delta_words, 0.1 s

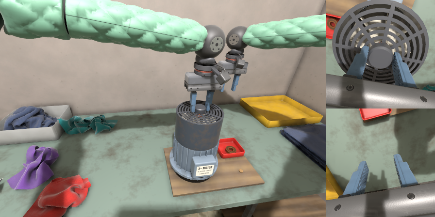R 292 285 668, 0 100 0, -99 0 -13, 46. L 126 272 472, 0 100 0, -99 0 -14, 41. Camera 567, 0 50 86, 100 0 0

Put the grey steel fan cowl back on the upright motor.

R up 1 near 1 L right 1 up 4 tipaway 0 close 40
